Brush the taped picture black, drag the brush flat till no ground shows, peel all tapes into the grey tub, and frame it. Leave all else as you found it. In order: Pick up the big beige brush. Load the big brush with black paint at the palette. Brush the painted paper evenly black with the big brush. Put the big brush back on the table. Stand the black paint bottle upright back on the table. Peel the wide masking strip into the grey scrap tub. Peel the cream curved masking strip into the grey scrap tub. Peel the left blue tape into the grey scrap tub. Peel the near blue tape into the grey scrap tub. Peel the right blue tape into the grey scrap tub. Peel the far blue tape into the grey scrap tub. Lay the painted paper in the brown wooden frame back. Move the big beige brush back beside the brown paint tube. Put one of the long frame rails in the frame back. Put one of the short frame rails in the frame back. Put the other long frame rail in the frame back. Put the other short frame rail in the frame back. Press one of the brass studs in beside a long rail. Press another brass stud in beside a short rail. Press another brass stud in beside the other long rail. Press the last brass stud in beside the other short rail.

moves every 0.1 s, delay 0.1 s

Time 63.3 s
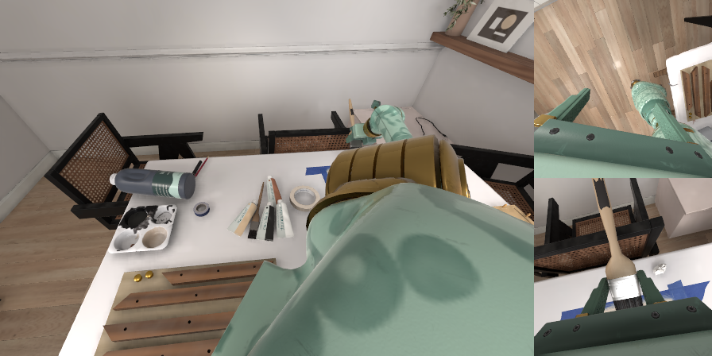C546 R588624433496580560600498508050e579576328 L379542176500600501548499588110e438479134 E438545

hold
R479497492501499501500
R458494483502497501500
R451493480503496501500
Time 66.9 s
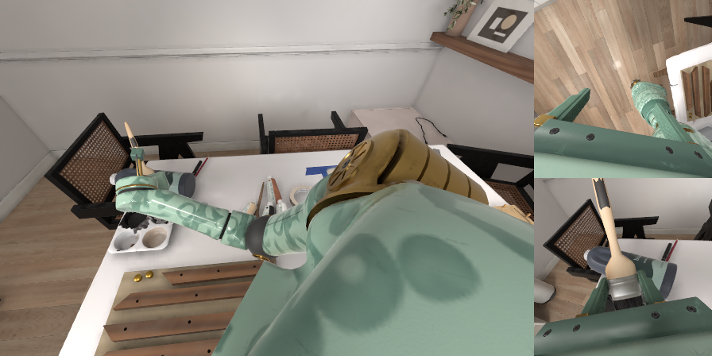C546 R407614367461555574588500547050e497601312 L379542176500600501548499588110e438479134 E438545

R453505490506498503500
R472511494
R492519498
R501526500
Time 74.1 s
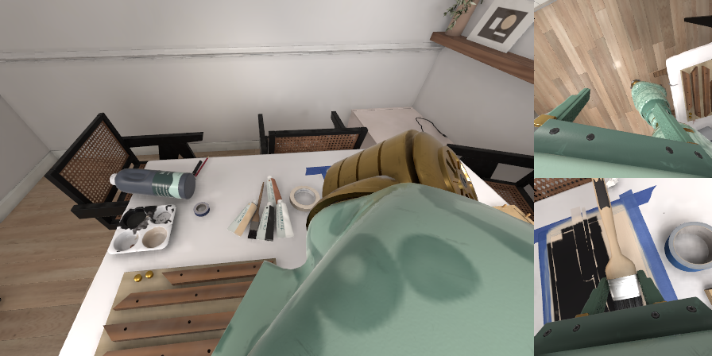C546 R606639374502583556600498499050e587586274 L379542176500600501548499588110e438479134 E438545

R498499536500503500500e498504535
R498500535500503500500
R498500536500503500500
R498499536501503500500
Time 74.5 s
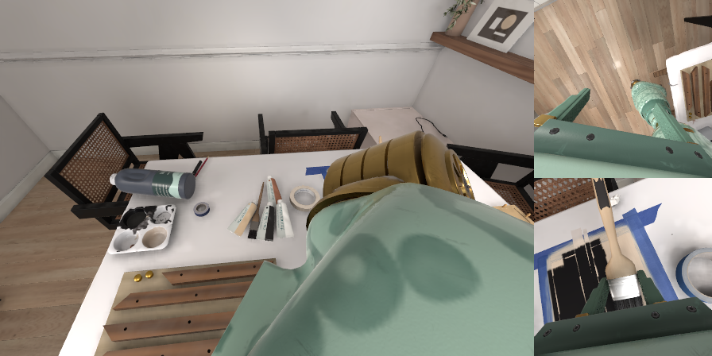C545 R606639390505583556600498495050e586588289 L379542176500600501548499588110e438479134 E438545

R499499535501504500500
R498499535500504500500
R498499536500503500500
R498500536501503500500
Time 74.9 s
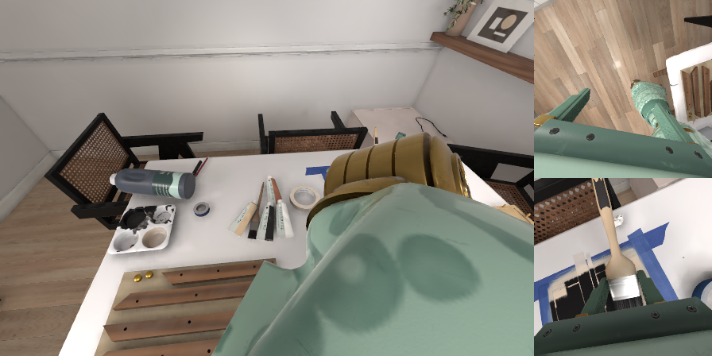C545 R605639407507583556599498489050e584586306 L379542176500600501548499588110e438479134 E438545

R498500535501503500500
R498499535500503500500
R498500535500503499500
R498500529
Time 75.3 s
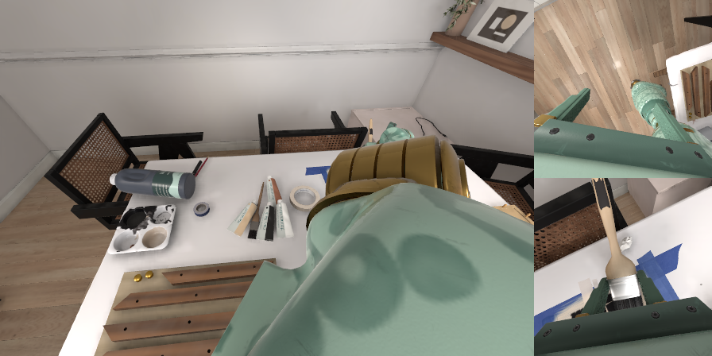C545 R604639423509582556599499485050e578581324 L379542176500600501548499588110e438479134 E438545

R499500523500502500500
R498500521
R500494515501502500500
R501486503502501499500
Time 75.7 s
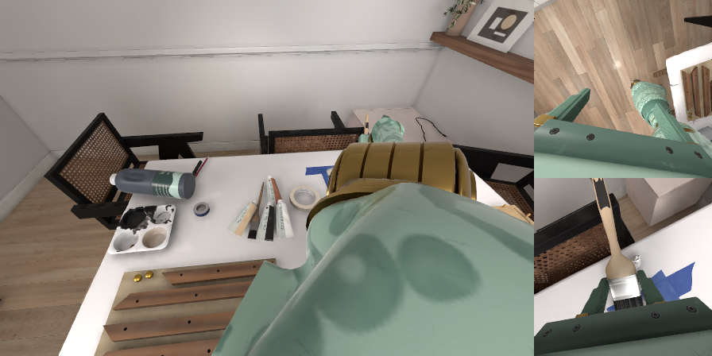C545 R603639434511583555598499482050e568571341 L379542176500600501548499588110e438479134 E438545

R502481494503500499500
R501478491504500500500
R500473491504500500500
R500471491504500499500
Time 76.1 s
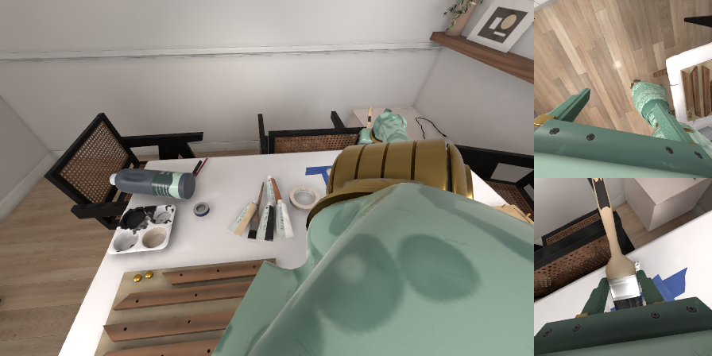C545 R603631434513580559598498481050e575575334 L379542176500600501548499588110e438479134 E438545

R501481495
hold
R500500500
hold
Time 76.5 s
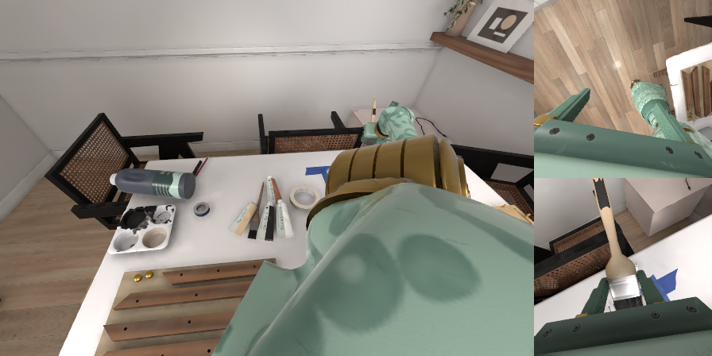C545 R604623432513578561598498481050e579576328 L379542176500600501548499588110e438479134 E438545

hold
hold
R497499499501499500500e503500497
R478497493501497500500e506506487
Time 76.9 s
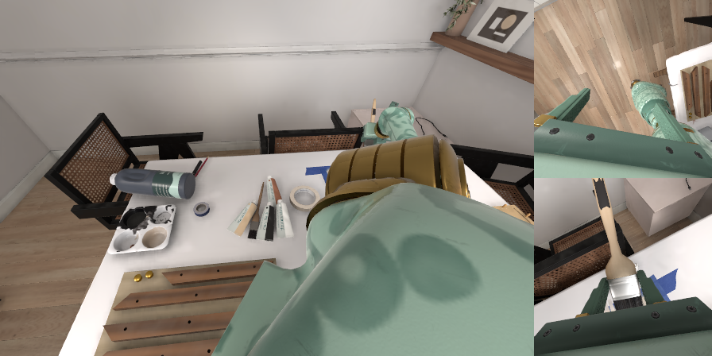C545 R604623431513578561598498481050e579576327 L379542176500600501548499588110e438479134 E438545

R459494486500496501500e505514478
R451492482500495501500
R449493482501494501500
R449494483501494501500
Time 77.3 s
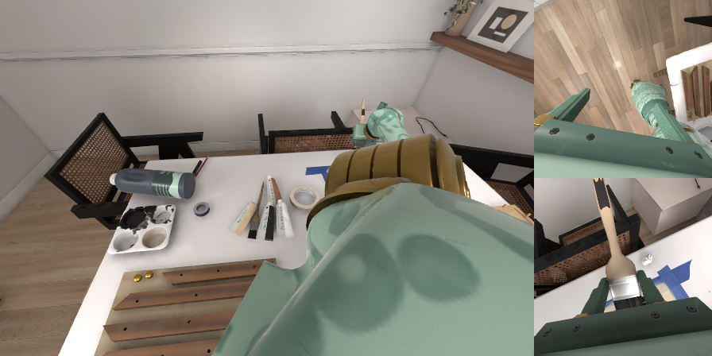C545 R586621425509577563599499487050e581582317 L379542176500600501548499588110e438479134 E438545

R448494483500494501500
R448494482500494501500
R449494482501494502500
R449494483501495502500
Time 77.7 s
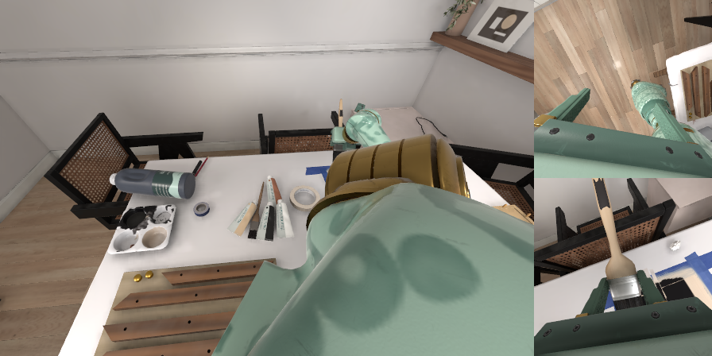C546 R566619419504577564600499494050e580586313 L379542176500600501548499588110e438479134 E438545

R449495482500495501500
R449494482501495501500
R449495482501494501500
R449495482501494501500
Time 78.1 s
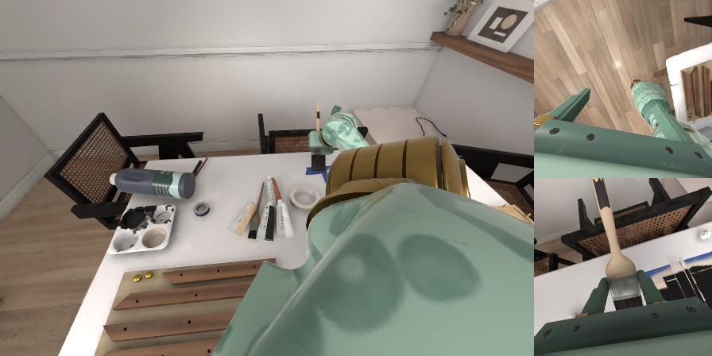C546 R544616411498575566600501502050e576591311 L379542176500600501548499588110e438479134 E438545

R449495482501495501500
R449495482502495501500
R450495482502495501500
R450496482501495501500
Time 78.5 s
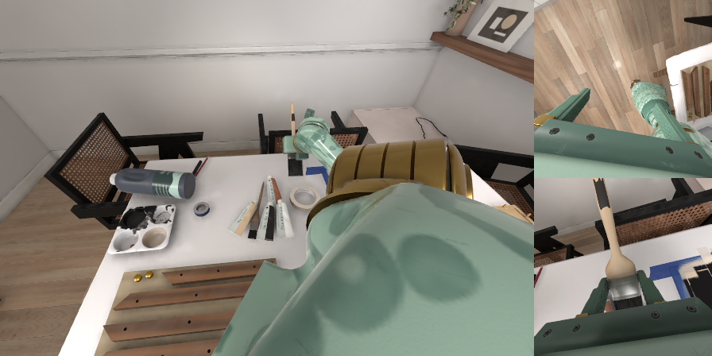C546 R521614403492574567600502510050e570595313 L379542176500600501548499588110e438479134 E438545

R449497482502495502500
R450497483502495502500
R450496482502495501500
R450496482502495501500
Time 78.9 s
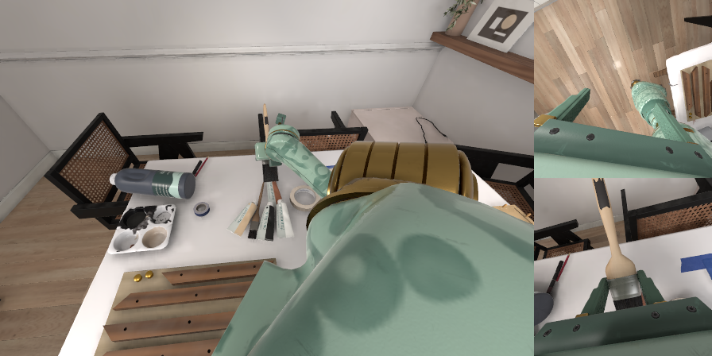C546 R496613394485571569598504518050e555601316 L379542176500600501548499588110e438479134 E438545

R449497482503495501500
R449498483503495501500
R450498483503495501500
R450499483503495502500
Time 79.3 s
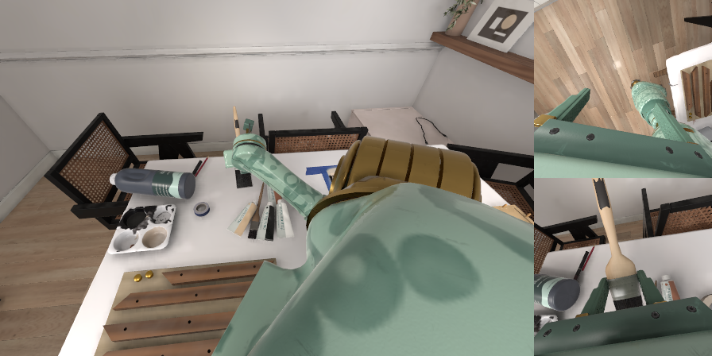C545 R476612387480568570597504524050e544604317 L379542176500600501548499588110e438479134 E438545

R449499483503495502500e468502501
R449499483503495501500e468500502
R450499483503495501500e468499501
R450500483504495502500e467498500
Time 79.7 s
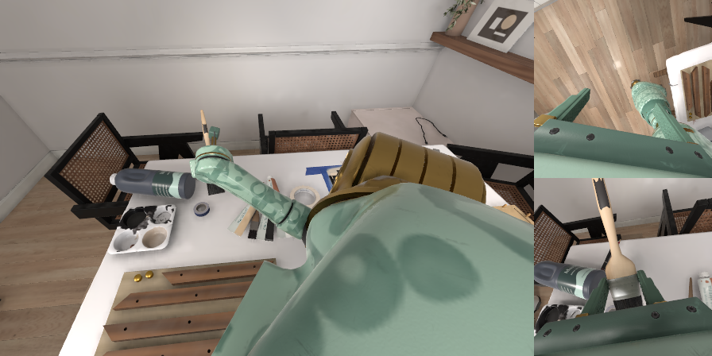C545 R453611380474565572595504531050e529606317 L379542176500600501548499588110e438479134 E438545

R449501484504496502500e467496499
R449502485504495501500e467495499
R449501485504495501500e467493499
R450502485505495501500e468491499
